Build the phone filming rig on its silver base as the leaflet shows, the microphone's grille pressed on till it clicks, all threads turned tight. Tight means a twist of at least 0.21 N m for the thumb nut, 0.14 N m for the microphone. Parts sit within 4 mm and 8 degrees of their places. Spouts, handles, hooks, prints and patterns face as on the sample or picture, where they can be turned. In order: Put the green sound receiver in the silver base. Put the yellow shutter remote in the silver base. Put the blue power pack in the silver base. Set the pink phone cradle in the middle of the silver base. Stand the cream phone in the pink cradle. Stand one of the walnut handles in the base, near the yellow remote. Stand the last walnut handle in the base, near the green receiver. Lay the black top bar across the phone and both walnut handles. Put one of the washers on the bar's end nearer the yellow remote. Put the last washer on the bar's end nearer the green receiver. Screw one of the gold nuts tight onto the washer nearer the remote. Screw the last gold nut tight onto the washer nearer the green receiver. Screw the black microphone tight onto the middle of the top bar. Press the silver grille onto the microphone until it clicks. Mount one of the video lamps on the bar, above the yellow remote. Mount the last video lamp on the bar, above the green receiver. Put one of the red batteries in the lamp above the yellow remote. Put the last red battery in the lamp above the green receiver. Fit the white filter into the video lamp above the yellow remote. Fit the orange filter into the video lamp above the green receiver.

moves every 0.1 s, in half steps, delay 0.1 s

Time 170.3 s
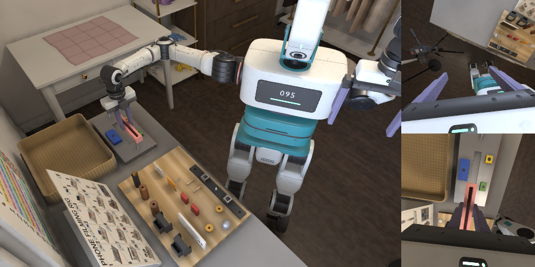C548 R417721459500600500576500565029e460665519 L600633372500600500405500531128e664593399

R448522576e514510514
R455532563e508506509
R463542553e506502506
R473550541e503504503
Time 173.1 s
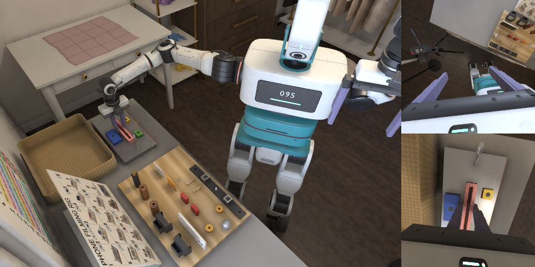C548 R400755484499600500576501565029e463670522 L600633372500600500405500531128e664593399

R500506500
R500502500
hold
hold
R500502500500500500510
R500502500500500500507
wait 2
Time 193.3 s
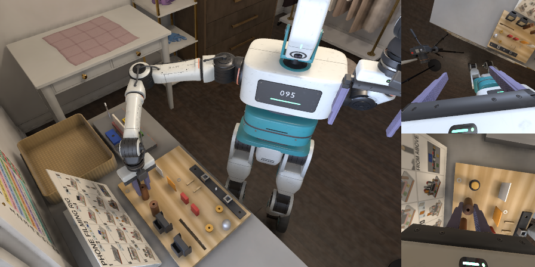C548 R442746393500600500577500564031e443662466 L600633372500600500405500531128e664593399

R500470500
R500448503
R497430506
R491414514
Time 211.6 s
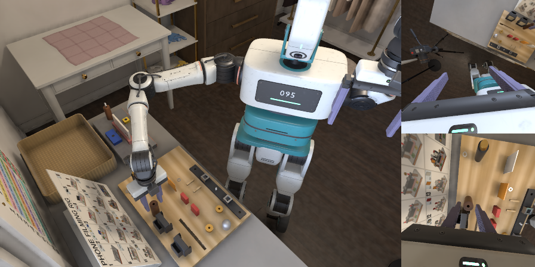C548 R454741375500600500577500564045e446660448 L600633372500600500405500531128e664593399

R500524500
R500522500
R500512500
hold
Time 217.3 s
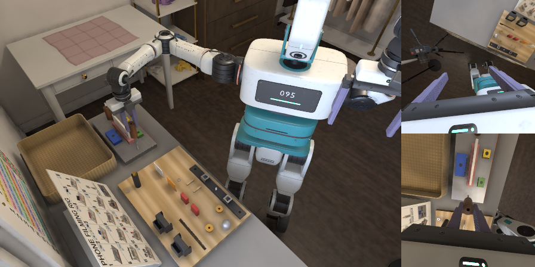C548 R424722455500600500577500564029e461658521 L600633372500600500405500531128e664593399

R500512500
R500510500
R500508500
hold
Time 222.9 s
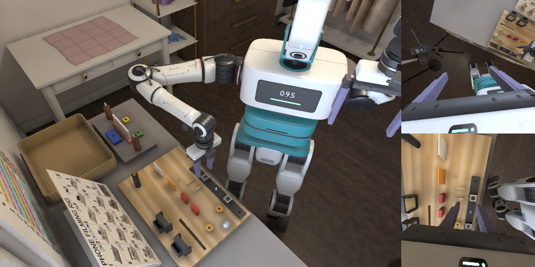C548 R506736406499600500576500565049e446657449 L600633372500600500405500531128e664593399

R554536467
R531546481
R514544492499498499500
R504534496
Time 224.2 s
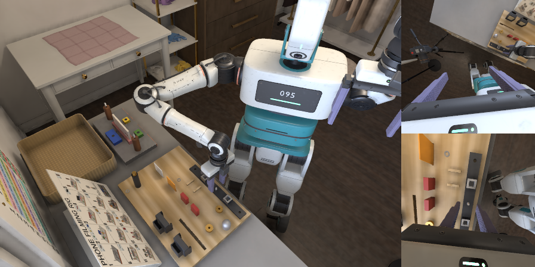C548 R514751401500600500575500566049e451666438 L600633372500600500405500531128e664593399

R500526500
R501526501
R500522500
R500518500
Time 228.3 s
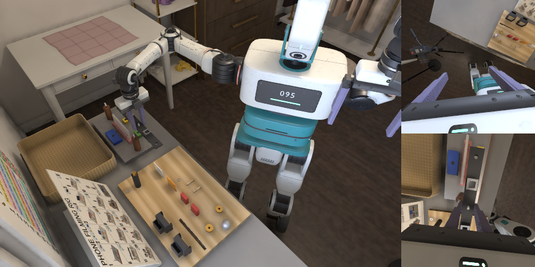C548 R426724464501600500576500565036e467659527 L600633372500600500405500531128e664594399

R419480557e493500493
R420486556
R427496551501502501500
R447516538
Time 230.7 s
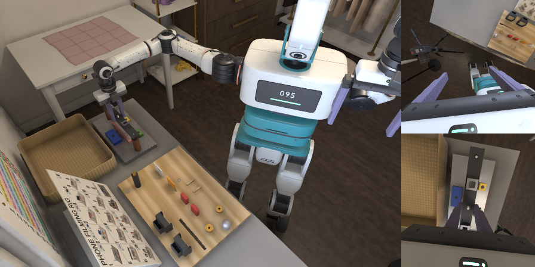C548 R402733481500600500576500565036e464659524 L600633372500600500405500531128e664593399

R500508500
R500508500
R500510500
R500510500
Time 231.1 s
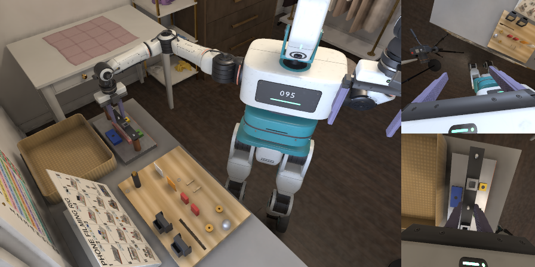C548 R402735481500600500576500565036e464660524 L600633372500600500405500531128e664593399

R500510500
R500512500
R500514500
R497502500
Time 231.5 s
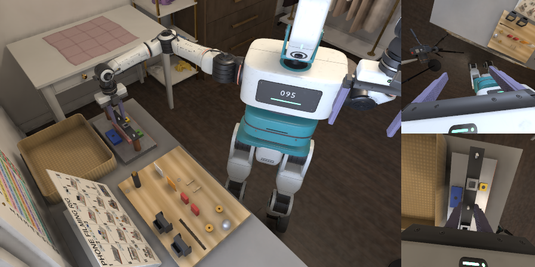C548 R402735481500600500576500565036e464659524 L600633372500600500405500531128e664593399

R500502500
R500502500
hold
hold
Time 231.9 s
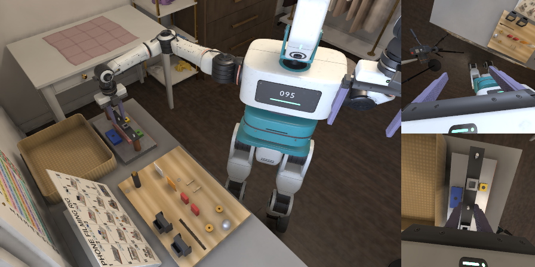C548 R402736481500600501576500565036e463659524 L600633372500600500405500531128e664593399

hold
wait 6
R499502499
R501502499
hold
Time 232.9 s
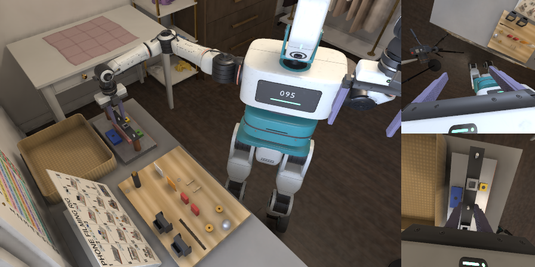C548 R402736481500600501576500565036e463659523 L600633372500600500405500531128e664593399

hold
R503500500
R503502503
hold
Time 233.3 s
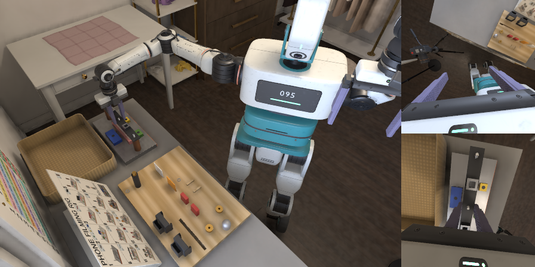C548 R402736481500600500576500565036e464659524 L599633372500600500405500531128e664593399

R499500501
hold
R497500500
R499500499
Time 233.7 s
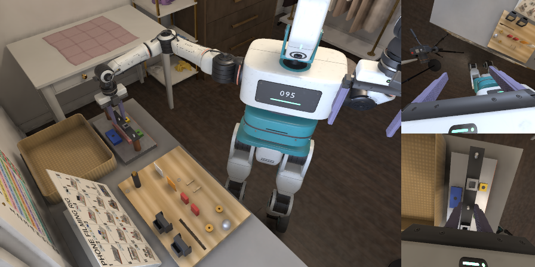C548 R402737481500600500576500565036e464659524 L600633372500600500405500531128e664593399

hold
R500498497
R500500497
R501500499
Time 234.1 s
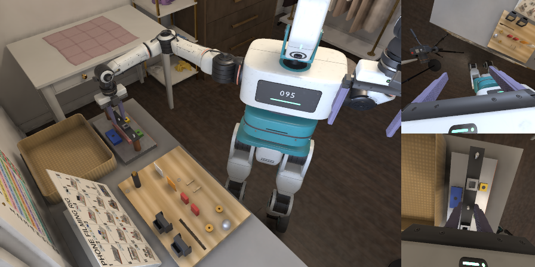C548 R402737481500600500576500565036e463659523 L600633372500600500405500531128e664593399

R503502500
R501506501
hold
hold
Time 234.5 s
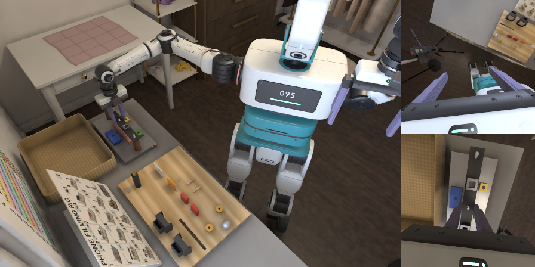C548 R402737481500600500576500565036e463659524 L600633372500600500405500531128e664593399

hold
R500500500501500501510
R500500500501500501507
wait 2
R500492500
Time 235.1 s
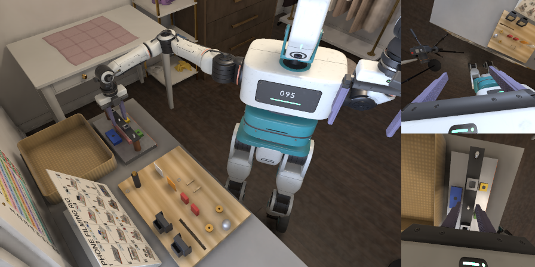C548 R402737481500600500576500565043e464659524 L600633372500600500405500531128e664593399

R500478500
R501458499
R501438496500502500500
R507436473500510500500e492498491
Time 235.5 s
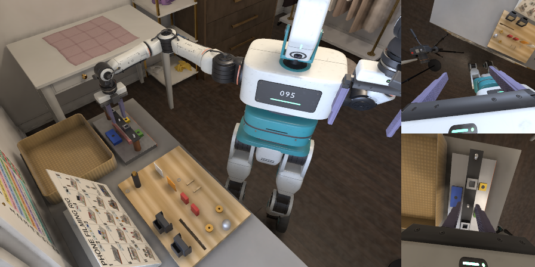C548 R402732481499600500576500565043e464658524 L600633372500600500405500531128e664593399

R515450438500520500500e479500479
R519470411501526499500e469496466
R524492401501530499500e468498459
R525502397500532500500e465500453
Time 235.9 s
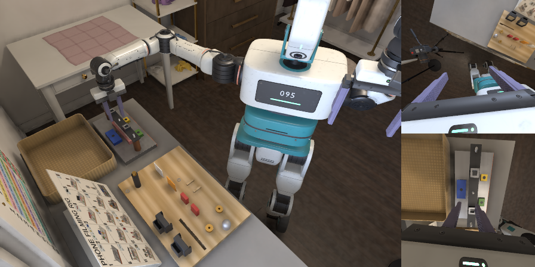C548 R406721466500600501585500552043e458657518 L600633372500600500405500531128e664593399

R525506397499532499500e465498450
R524506396499532499500e465498444
R524506396499532501500
R525504397499534501500
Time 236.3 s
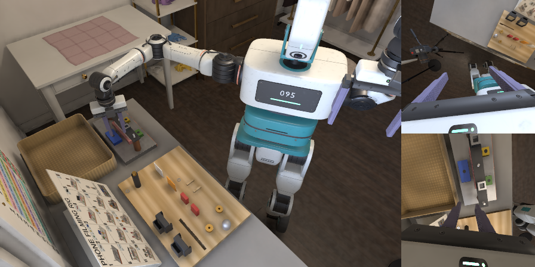C548 R412722443500600501595500530043e451657505 L600633372500600500405500531128e664593399

R525504397499534499500
R525504397499532499500
R525506397499532501500
R524508401499532501500
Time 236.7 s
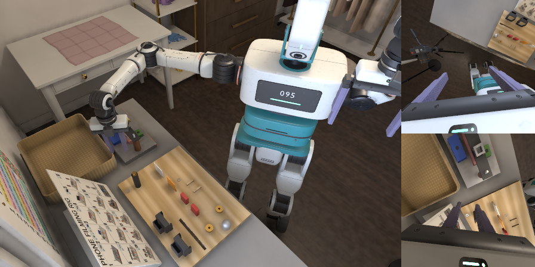C548 R417723421500600501600500505043e445657488 L600633372500600500405500531128e664593399

R522514406500530500500
R518526424500524500500
R512542449499516501500e496502459
R506546475e497500477
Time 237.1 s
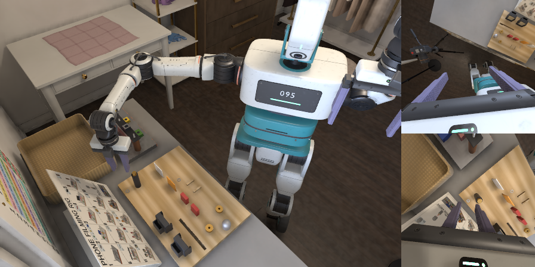C548 R422728402500600501599500485043e443658473 L600633372500600500405500531128e664593399

R502540490497502500500
R500526497
R500512500
hold
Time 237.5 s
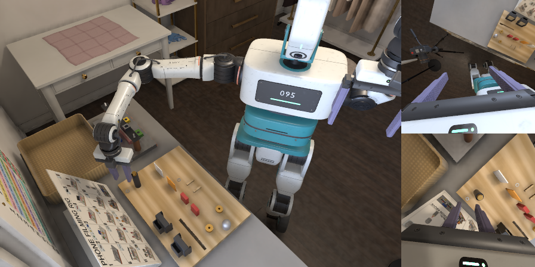C548 R423736400500600500598500483043e443658472 L600633372500600500405500531128e664593399

hold
hold
hold
R500512500500500500487
R499526501
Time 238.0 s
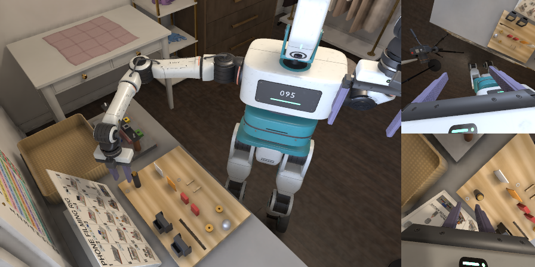C548 R423737400500600500599500483043e443658472 L600633372500600500405500531128e664593399

R497536500
R499538499
R500538500
R499538501
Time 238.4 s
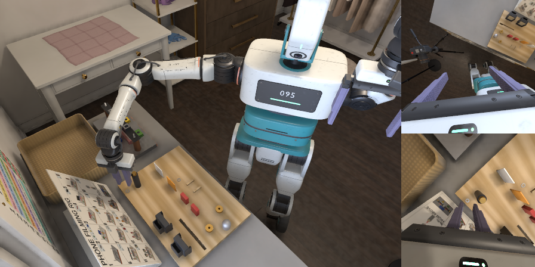C548 R422745400500600500599500483030e443660470 L600633372500600500405500531128e664593399

R499538501
R497538500
R497538500
R499536499
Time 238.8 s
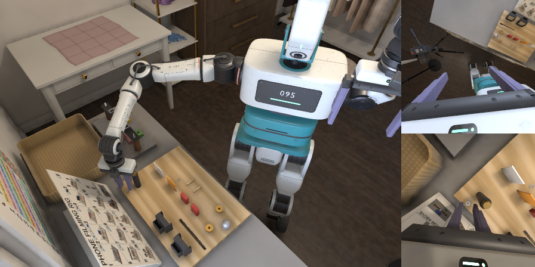C548 R422753400500600500599500483030e443663468 L600633372500600500405500531128e664593399

R500532500
R499526501
R500514500
hold
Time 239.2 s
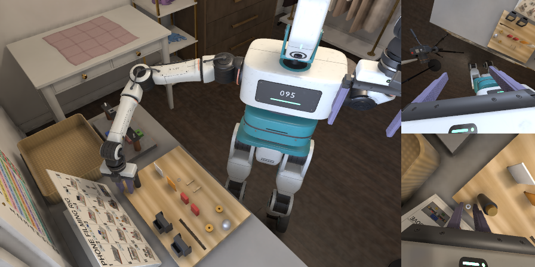C548 R422759400500600500599500483030e443664467 L600633372500600500405500531128e664593399

R500502500
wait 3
R500504500
hold
hold
R500504500500500500480
hold
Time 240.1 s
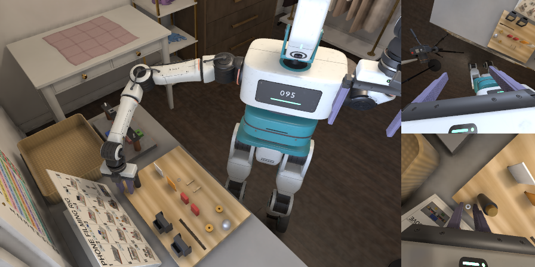C548 R422759400500600500599500483030e443664467 L600633372500600500405500531128e664593399

hold
hold
hold
hold
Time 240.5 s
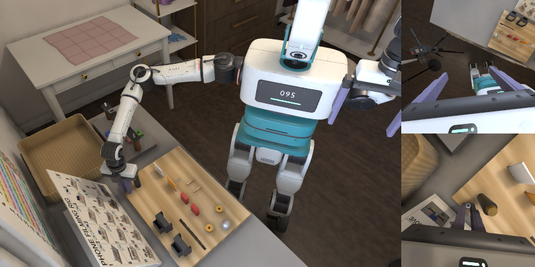C548 R422759400500600500599500483014e443664467 L600633372500600500405500531128e664593399

R499504501500500500495
hold
hold
R499490501
R499474501
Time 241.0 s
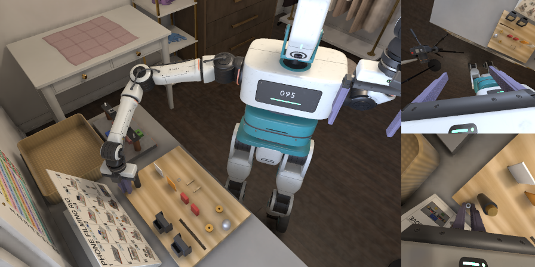C548 R422758400500600500599500483014e443664467 L600633372500600500405500531128e664593399

R499448504
R497428511
R490420530
R481422552
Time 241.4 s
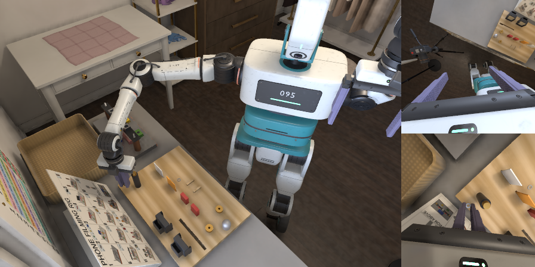C548 R421746402500600499599500483014e443661471 L600633372500600500405500531128e664593399

R474438573
R468458587501500499500
R463474594
R462480596
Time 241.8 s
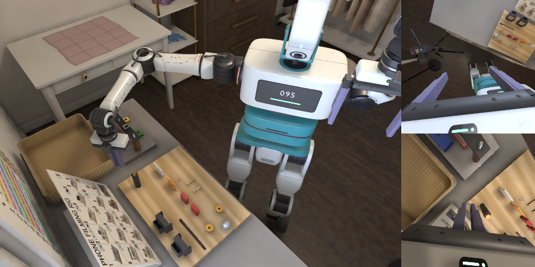C548 R413733421500600500599500483014e445657489 L600633372500600500405500531128e664593399

R463482597
R463482597
R463484597e522500557
R462484599e522504551
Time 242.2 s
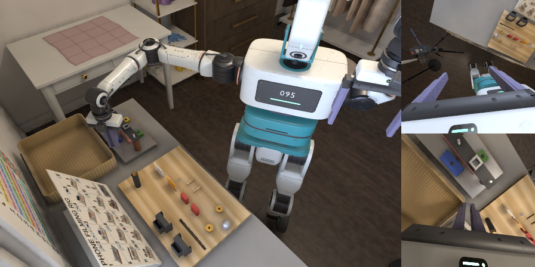C548 R405729443500600500599500483014e450656503 L600633372500600500405500531128e664594399

R462484599e522502548
R463482597e522500540
R463484597
R463484597
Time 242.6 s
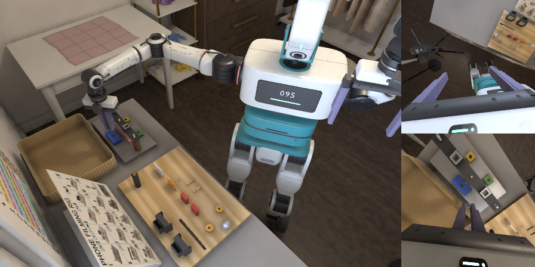C548 R397726464500600499599500483014e455656512 L600633372500600500405500531128e664593399

R463482597
R463482597
R463484597e506504511
R463484597
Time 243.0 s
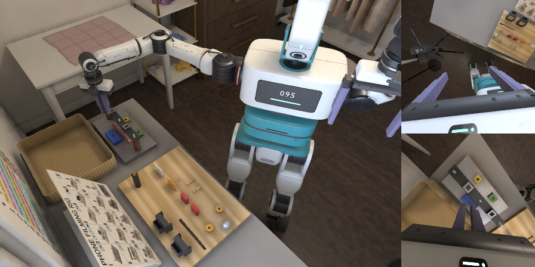C548 R389722486500600499599499483014e457656516 L600633372500600500405500531128e664593399

R463488594
R465496587
R474518565
R483538539
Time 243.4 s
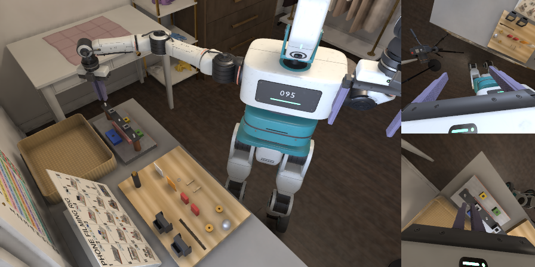C548 R382722504501600499599499483014e456656514 L600633372500600500405500531128e664593399

R491540520
R497532506
R500518500
hold
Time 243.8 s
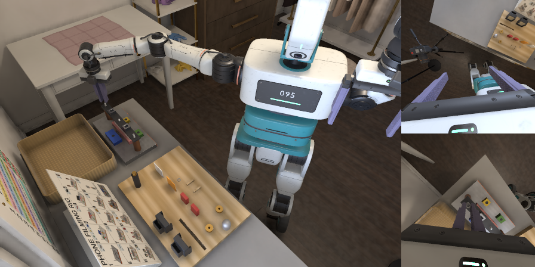C548 R381729507500600500599500483014e455657513 L600633372500600500405500531128e664593399

hold
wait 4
R497504497
R496508496
R497510494
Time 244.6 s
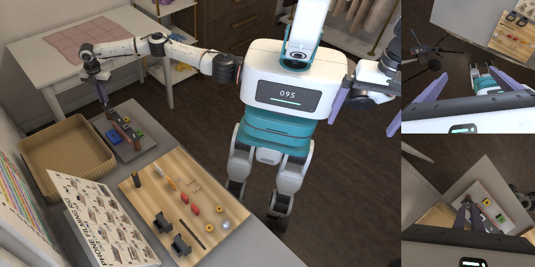C548 R380729506500600500599500483014e455657512 L600633372500600500405500531128e664593399

R499508499
R500506500
R500506500
R500506500
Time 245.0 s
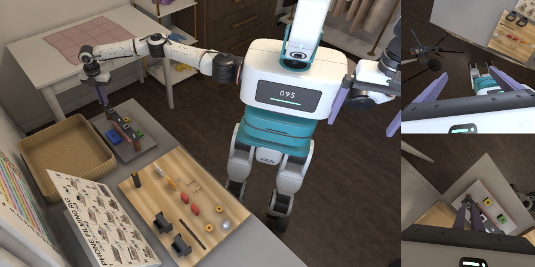C548 R380731506500600500599500483014e455657512 L600633372500600500405500531128e664593399

R500504500
hold
hold
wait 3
R500496500
